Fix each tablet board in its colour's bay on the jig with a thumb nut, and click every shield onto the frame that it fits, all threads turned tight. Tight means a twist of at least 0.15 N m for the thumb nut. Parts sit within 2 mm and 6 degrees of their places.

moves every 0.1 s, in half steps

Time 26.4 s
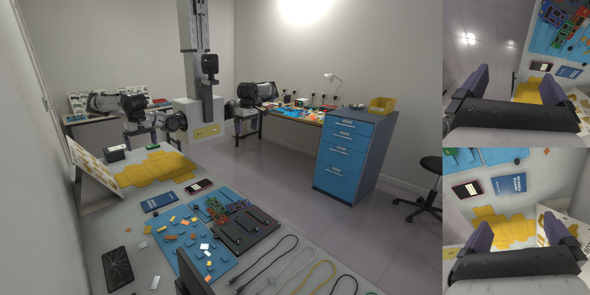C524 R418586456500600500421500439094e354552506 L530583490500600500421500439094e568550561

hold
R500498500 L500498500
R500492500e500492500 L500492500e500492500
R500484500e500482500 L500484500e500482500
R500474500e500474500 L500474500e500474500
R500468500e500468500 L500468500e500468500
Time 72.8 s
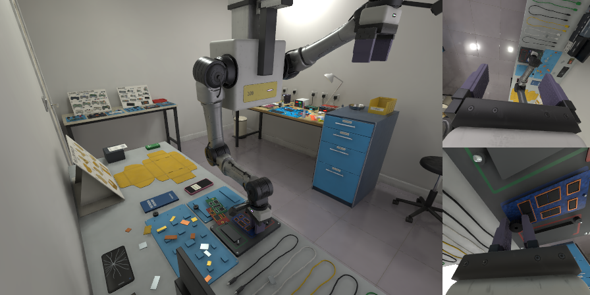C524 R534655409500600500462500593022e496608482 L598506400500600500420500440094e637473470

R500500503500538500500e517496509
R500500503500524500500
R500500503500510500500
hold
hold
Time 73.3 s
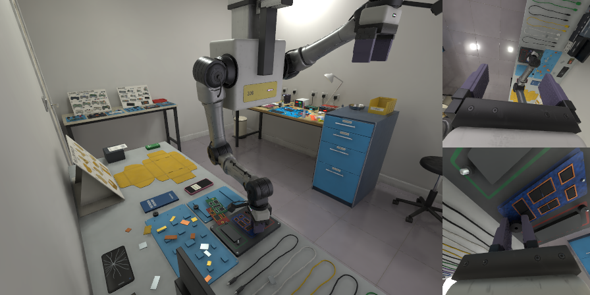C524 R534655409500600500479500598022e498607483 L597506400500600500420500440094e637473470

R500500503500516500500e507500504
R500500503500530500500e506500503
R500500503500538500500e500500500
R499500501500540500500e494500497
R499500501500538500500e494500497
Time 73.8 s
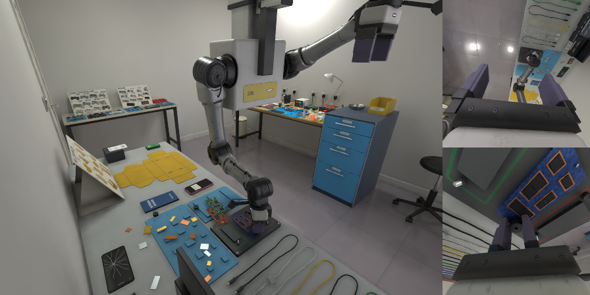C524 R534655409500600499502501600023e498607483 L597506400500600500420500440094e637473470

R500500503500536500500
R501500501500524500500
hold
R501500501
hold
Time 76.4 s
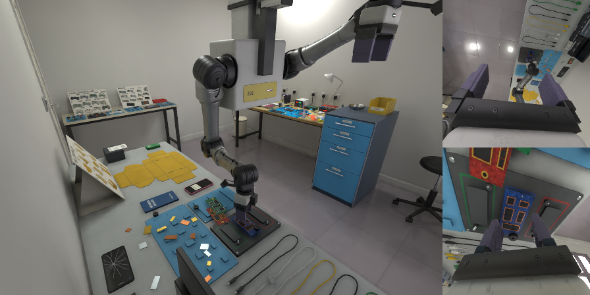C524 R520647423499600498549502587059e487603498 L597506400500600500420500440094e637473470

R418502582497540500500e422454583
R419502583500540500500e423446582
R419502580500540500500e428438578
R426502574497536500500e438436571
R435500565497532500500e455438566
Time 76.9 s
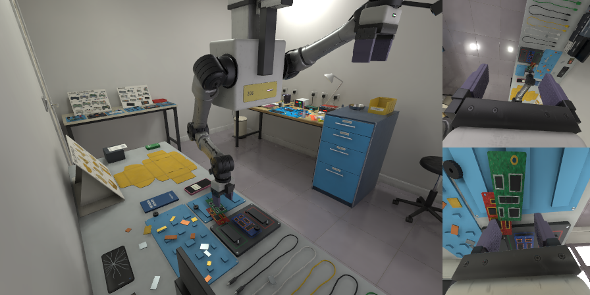C524 R500648444498600497577503564062e468589520 L597506400500600500420500440094e637473470

R452502549499526499500e467452546
R468502533500518500500e480466531
R483500517
R494500506500502500500
R500500500
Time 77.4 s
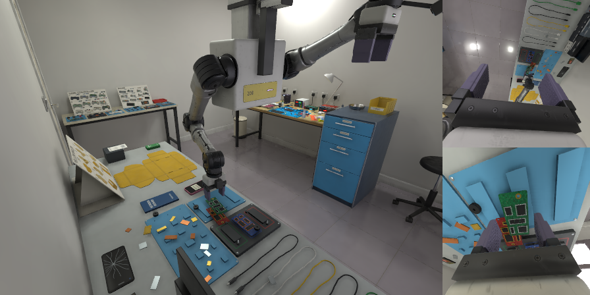C524 R492648452498600496585503553062e463581527 L597506400500600500420500440094e637473470

hold
R500502500
R503516494500502500500
R504532487499506499500
R506538486499506499500
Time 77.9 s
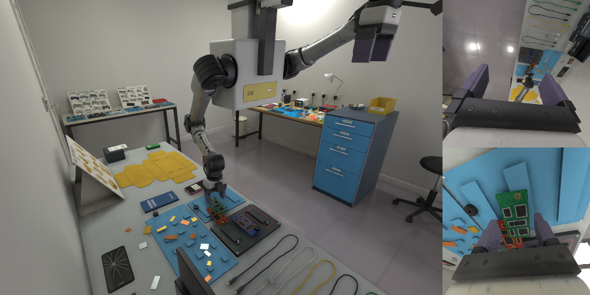C524 R493652450499600496586503551062e465583526 L597506400500600500420500440094e637473470

R503536489499506499500
R502528493e502510487
R500520497
R499510499
R500506500
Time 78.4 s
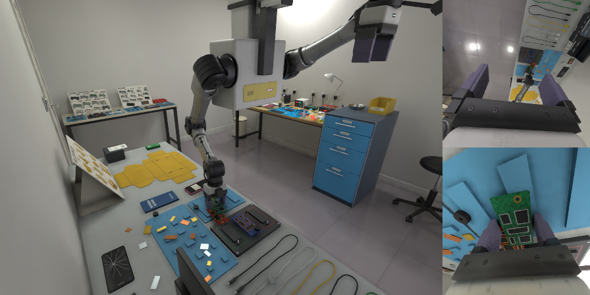C524 R493658449499600495587503549062e466585524 L597506400500600500420500440094e637473470

hold
R500502500500500500481
hold
hold
hold
hold
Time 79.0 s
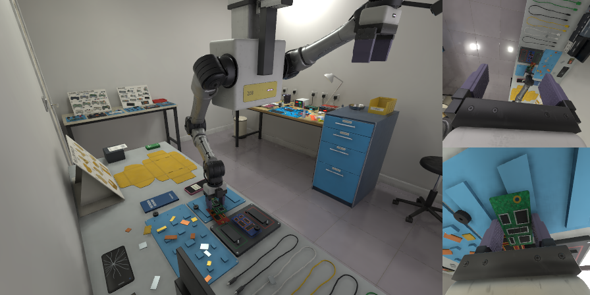C524 R493658449499600495587503549053e466585524 L597506400500600500420500440094e637473470

hold
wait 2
R501478501500494500500
R503454500500486500500
R503440492501470501500e489496500
R506442480503454503500e499508493
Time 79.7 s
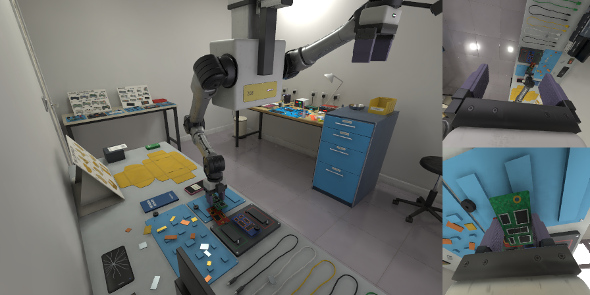C524 R493650449499600495581503558053e464584524 L597506400500600500420500440094e637473470

R512460472501440501500e489518474
R513480468501432501500
R511492465501430501500
R512496463501430501500
R513500465503430503500e437516417
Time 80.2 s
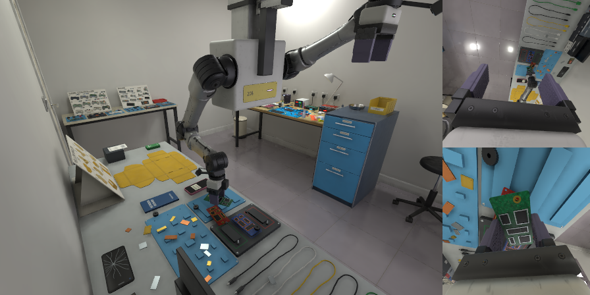C524 R496644440500600496534504594053e454589512 L597506400500600500420500440094e637473470

R513500465501430501500e438512410
R512500463501432501500e444508410
R513500465501432501500e451506408
R513500465501432501500
R513500465501430501500
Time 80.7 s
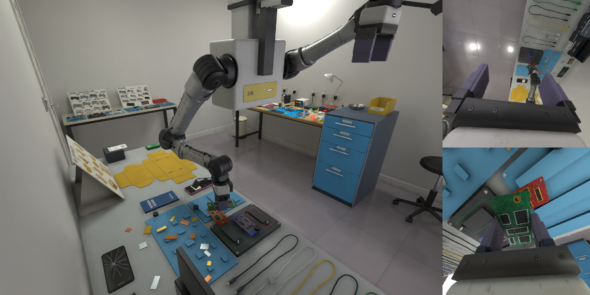C524 R500644431499600497472503596053e440591488 L598506400500600500420500440094e637473470

R513500465501430501500
R513500465501432501500
R513498465503432500500e472488405
R513500465503430500500
R513500465501430501500
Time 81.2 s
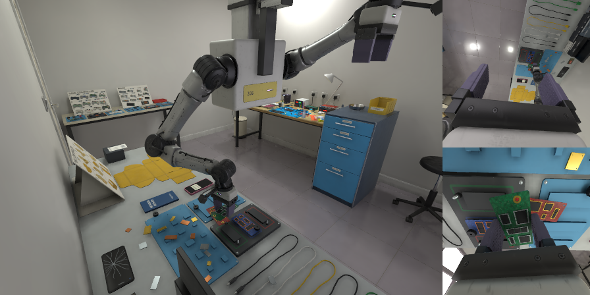C524 R503644422500600498420501560053e433589464 L597506400500600500420500440094e637473470

R515500466500430500500
R513498465501430499500
R512498463503432500500
R513500465501432501500
R515502466500430500500
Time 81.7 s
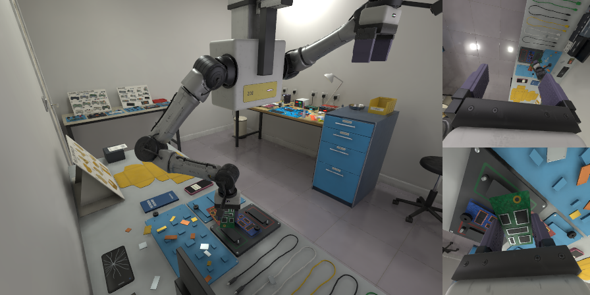C524 R506644413500600499400500501053e432584443 L597506400500600500420500440094e637473470

R512504466500430500500
R512506466501432501500
R512514472503440500500
R509524480501450499500
R503532489500466500500
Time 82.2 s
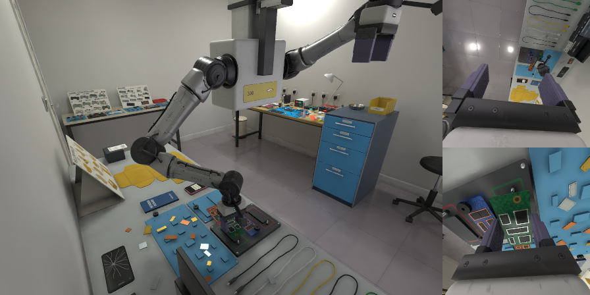C524 R509648405500600500415500447053e434580430 L598506400500600500420500440094e637473470

R500534497500480500500
R501522501500490500500
hold
R500500500
hold
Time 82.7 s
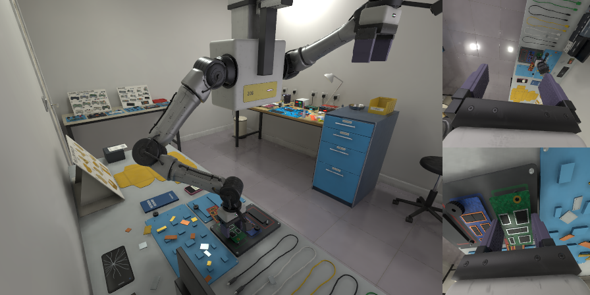C524 R510652405500600500421500439053e435581429 L597506400500600500420500440094e637473470

hold
R500504500
R500508500
R500510500
R500510500
R500510500
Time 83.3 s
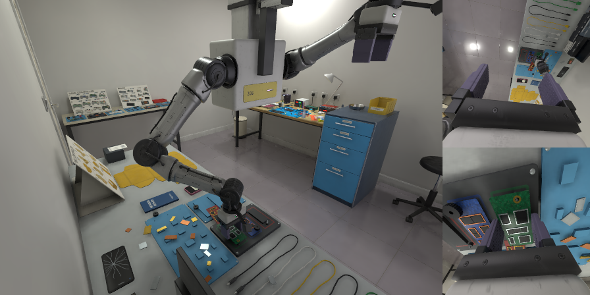C524 R510654405500600500421500439053e436582430 L597506400500600500420500440094e637473470

R500500500
hold
hold
hold
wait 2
R499498499
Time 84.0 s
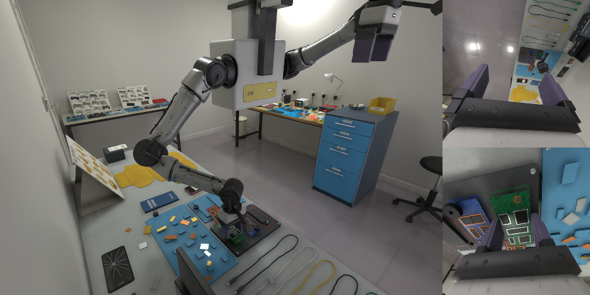C524 R510654405500600500421500439053e436582430 L597506400500600500420500440094e637473470

R499496499
hold
hold
hold
R500502500
R501504501503500500500
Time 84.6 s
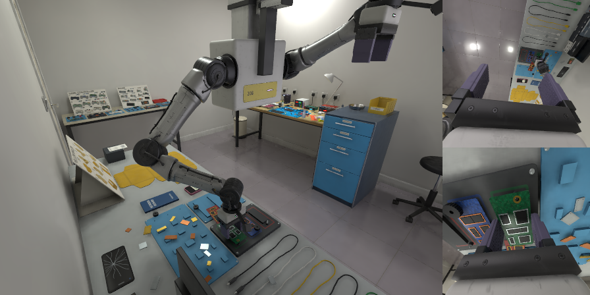C524 R510654405500600500421500439053e436582430 L597506400500600500420500440094e637473470

R501508501
R500512503
R501500501
R500498503
R500498500
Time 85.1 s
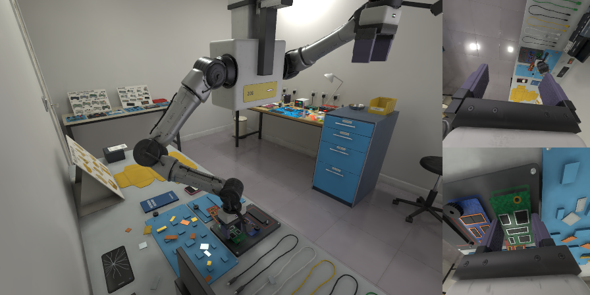C524 R510654405500600501421501439053e436582430 L597506400500600500420500440094e637473470

hold
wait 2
R500498500
R500496500
hold
hold
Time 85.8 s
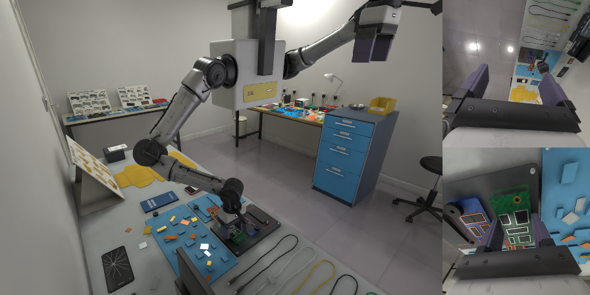C524 R510653405500600501421501439053e436582430 L597506400500600500420500440094e637473470

hold
R500502500501498501500
R500504500
R500508500501498501500
R499510501
R500512500
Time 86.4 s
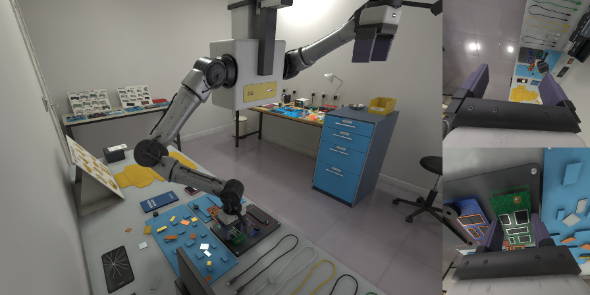C524 R509655405499600502422500438053e437582429 L597506400500600500420500440094e637473470

R501512501
R500498500
R500496500
hold
hold
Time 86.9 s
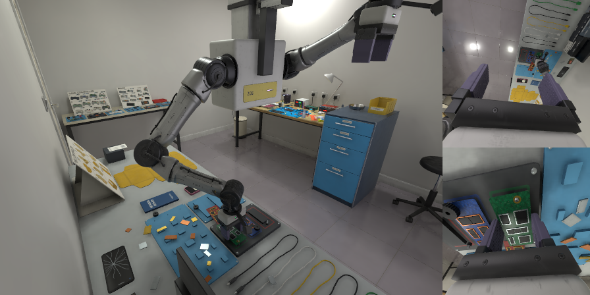C524 R509655405499600502422500438053e437582430 L597506400500600500420500440094e637473470

hold
hold
R500498500
hold
R500498500
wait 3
R503502500
R503506500499502501500
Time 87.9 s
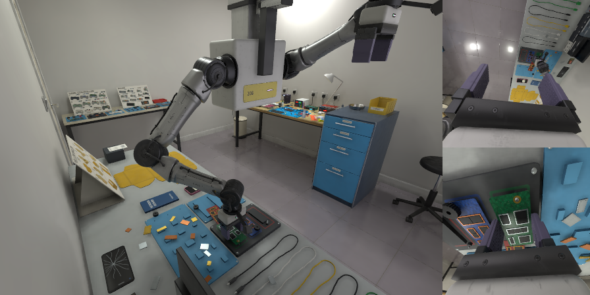C524 R510655405499600502422500438053e437582429 L597506400500600500420500440094e637473470

R501510501
R500510500
hold
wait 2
R500500500500500500510
R500500500500500500508
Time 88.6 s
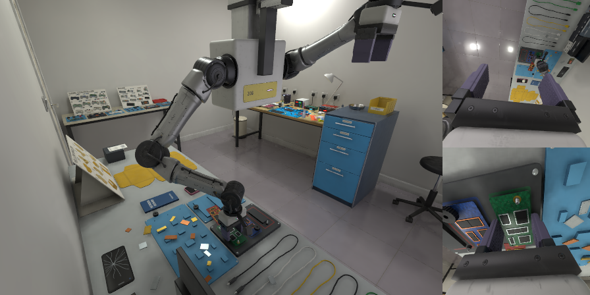C524 R510656405498600501421499439053e438583430 L597506400500600500420500440094e637473470

hold
hold
hold
hold
hold
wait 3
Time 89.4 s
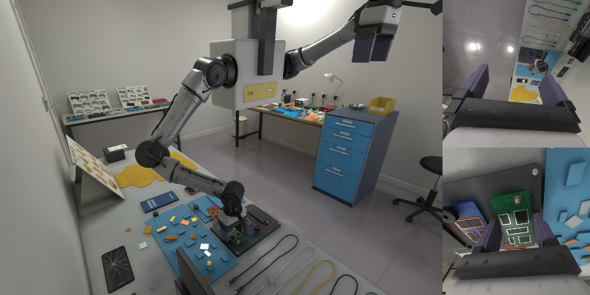C524 R510656405498600501421500439061e438583430 L597506400500600500420500440094e637473470

R500476500500492500500
R493456504500482500469
R459454515501464499500
R423466530501446499500
R393482542500436500500
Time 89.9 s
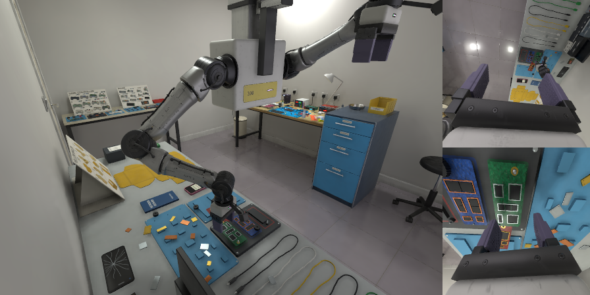C524 R499648409499600501443500418056e428572426 L597506400500600500420500440094e637473470

R385494544500434500500
R382500547501434499500
R380500546501434499500
R380500546501432499500
R383500546500432500500
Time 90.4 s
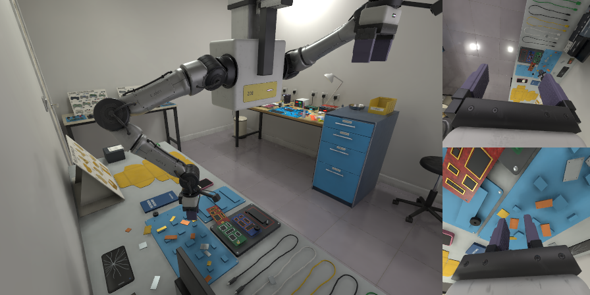C524 R468647421499600500501500400030e415543419 L597506400500600500420500440094e637473470

R382500547500434500500
R382500547500434500500
R379500547500434500500
R383500546500434500500
R393502542500438500500
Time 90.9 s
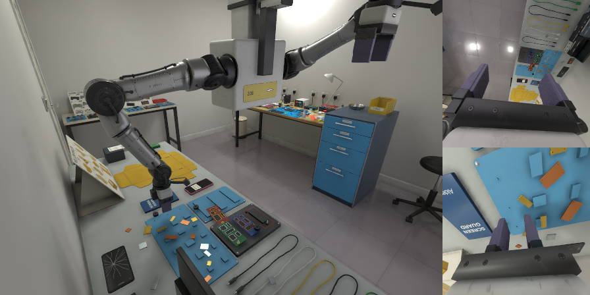C524 R437648434500600500557500418030e414526413 L597506400500600500420500440094e637473470

R407508536500442500500
R442522523500454500500
R476530512500470500500
R497522503500484500500
hold
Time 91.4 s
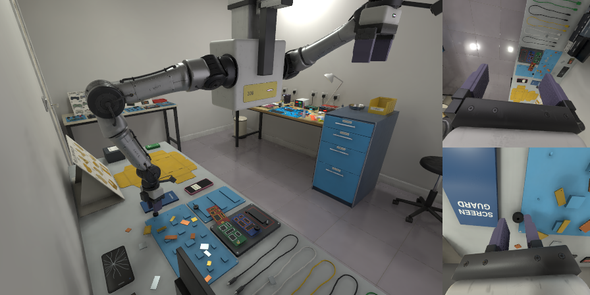C524 R427652438500600500579500439030e413528417 L598506400500600500420500440094e637473470

hold
hold
R500520494
R499536490
R499538493
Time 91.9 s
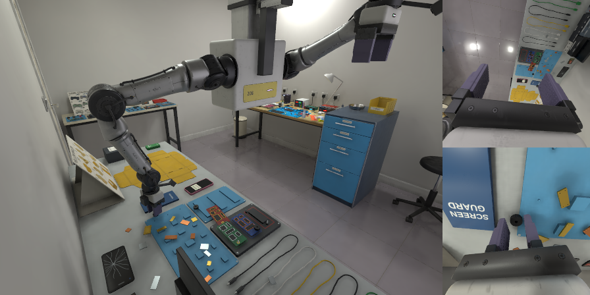C524 R427657437500600500579500439030e412532419 L597506400500600500420500440094e637473470

R500526497
R500514497
R500506500
hold
hold
R499500499500500500481
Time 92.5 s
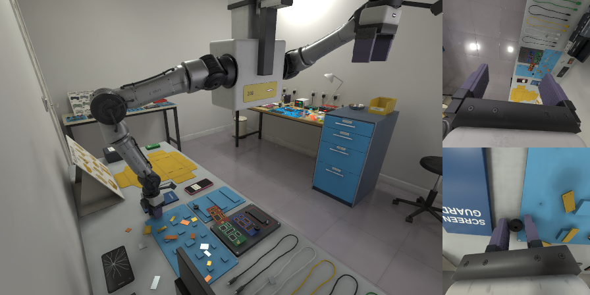C524 R427660436500600500579500439030e411535421 L597506400500600500420500440094e637473470

hold
hold
hold
hold
hold
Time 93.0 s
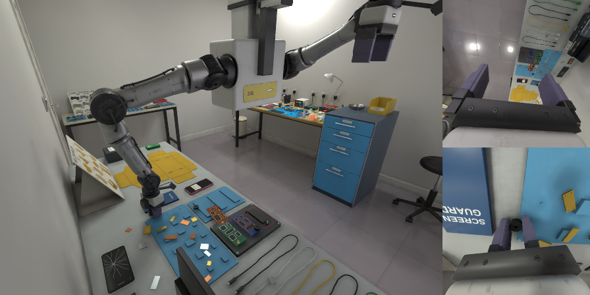C524 R427660436500600500579500439023e411535421 L597506400500600500420500440094e637473470

hold
hold
R501476499500498500500
R506450497500494500500
R523432486500490500500
R550432477501486499500
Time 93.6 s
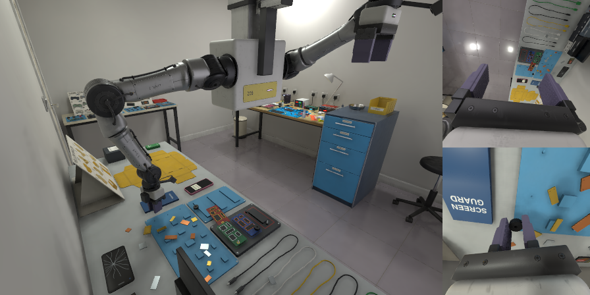C524 R430649435500600500582500443023e413527415 L597506400500600500420500440094e637473470

R583456462500484500500
R606484448500484500500
R619498444500484500500
R620500443500484500500
R619500444501484499500
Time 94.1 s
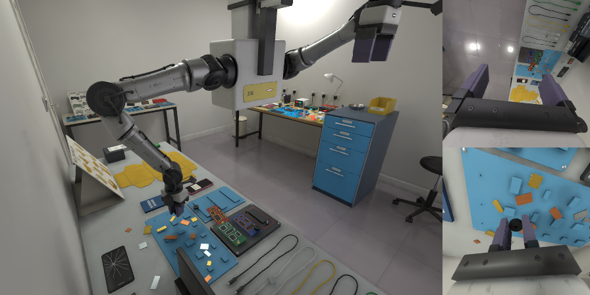C524 R458645421500600500590500456023e415528413 L597506400500600500420500440094e637473470

R617502446501484499500
R619500444499484499500
R619500444499484499500
R617500443500484500500
R617502443500484500500
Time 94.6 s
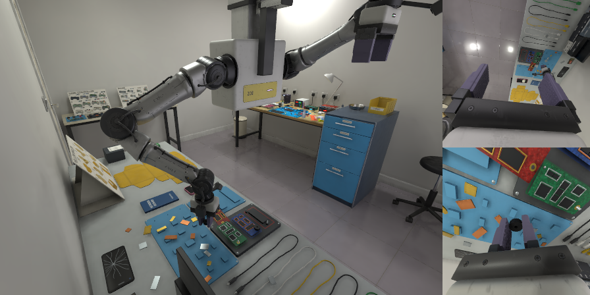C524 R488645406500600500595500469023e420551416 L597506400500600500420500440094e637473470

R617500443499484499500
R613500444497484500500
R599504452499486501500e574576490
R579510463500488500500e565560493
R546522478500488500500
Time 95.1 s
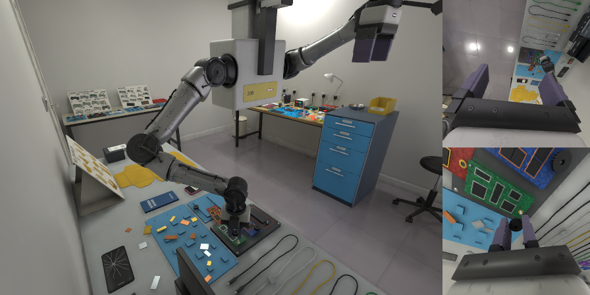C524 R514647394500600500598500482023e438572414 L598506400500600500420500440094e637473470

R519530490499488499500
R503524497
hold
hold
hold
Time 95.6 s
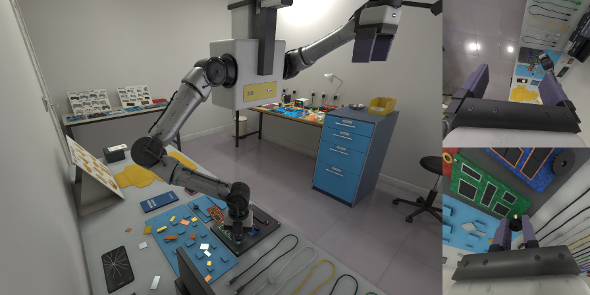C524 R515651393501600499599499486023e441575414 L597506400500600500420500440094e637473470

R500502503501498501500
R500506503506498500500
R500508503506500500500
R500510500504500501500
R501510501
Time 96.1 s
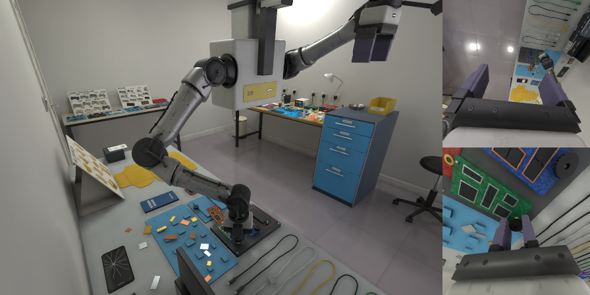C524 R515653394500600503599501487023e442575414 L597506400500600500420500440094e637473470

R501510501
R500508500
hold
hold
R500502500500542500500
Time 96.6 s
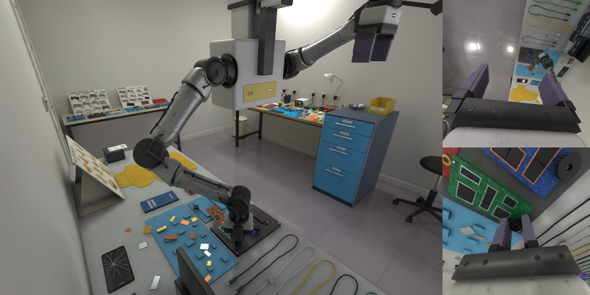C524 R515654394500600503599501485023e443576414 L597506400500600500420500440094e637473470

R500502500499582499500
R499502501499602499500
R499502501500604500500
R500502500500604500500e500534547
R500502500500604500500
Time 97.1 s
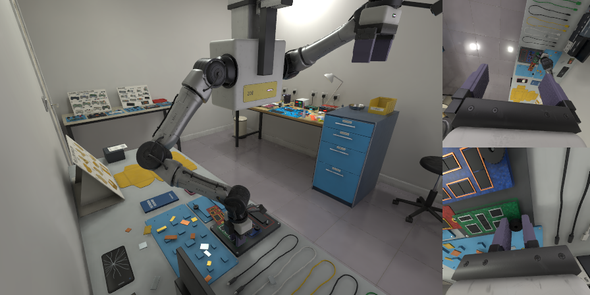C524 R515654394502600502549500413023e442582423 L597506400500600500420500440094e637473470

R500502500500604500500
R500502500500604500500
R500502500499604499500
R500502500499604499500e521540563
R500502500500604500500
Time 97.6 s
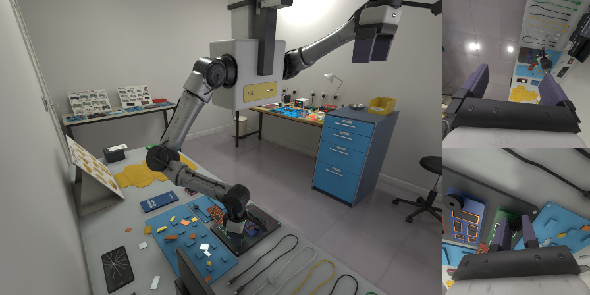C524 R515654395503600499460500408023e445591436 L597506400500600500420500440094e637473470

R500502500500604500500
R500502500500604500500
R500502500500598500500
R500502500499564501500
hold
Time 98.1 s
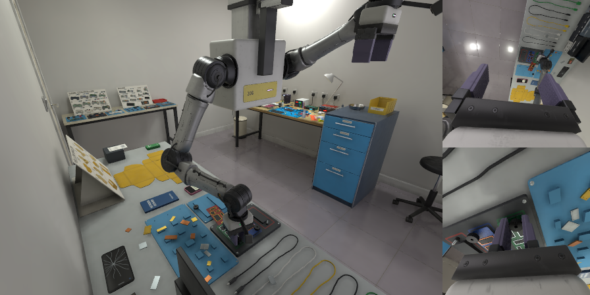C524 R515654395502600497409500459023e453600451 L597506400500600500420500440094e637473470

hold
hold
R500502500500502500510
R500502500500502500503
R503502500501500501500
R507502502503500503500
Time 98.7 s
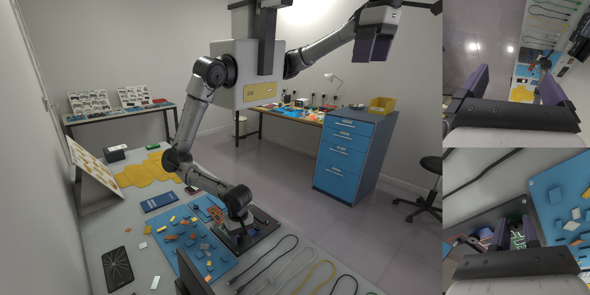C524 R515654395501600498408500460026e454600451 L597506400500600500420500440094e637473470

R505500509506500503500
R498500521
R491500525
R487500515
R493500487500500500500
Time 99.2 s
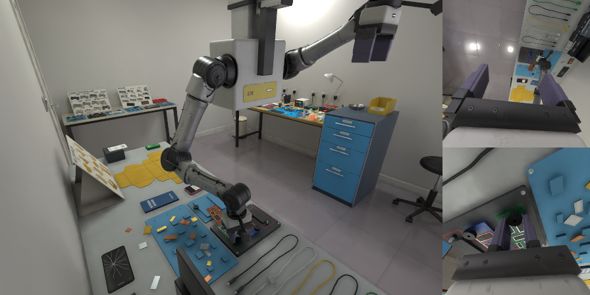C524 R513654398500600500408500460026e453600452 L597506400500600500420500440094e637473470

R509500455
R521500449
R520498469
R508498511
R489502546
